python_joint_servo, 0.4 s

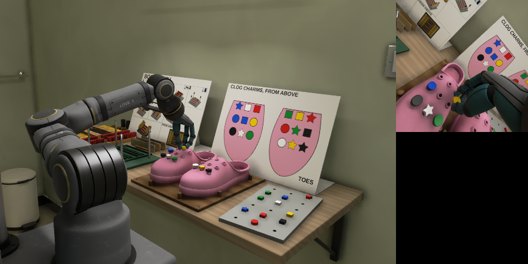R joints -86 87 -105 98 93 69 -13, 514 241 109, 0 0 -100, 100 1 0, 11, tips 12 27 105, 20 50 106, 5 50 105. Torso joints 531. Base. Camera -238 -530 420, 71 67 -24, 69 -72 3
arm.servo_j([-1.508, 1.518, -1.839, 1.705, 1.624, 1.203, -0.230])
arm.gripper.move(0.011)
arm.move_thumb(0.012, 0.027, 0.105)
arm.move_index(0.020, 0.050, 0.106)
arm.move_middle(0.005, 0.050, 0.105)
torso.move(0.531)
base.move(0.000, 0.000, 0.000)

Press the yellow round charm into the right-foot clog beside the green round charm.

arm.servo_j([-1.522, 1.542, -1.796, 1.728, 1.652, 1.163, -0.238])
arm.gripper.move(0.000)
arm.move_thumb(0.014, 0.037, 0.102)
arm.move_index(0.018, 0.043, 0.104)
arm.move_middle(0.005, 0.046, 0.104)
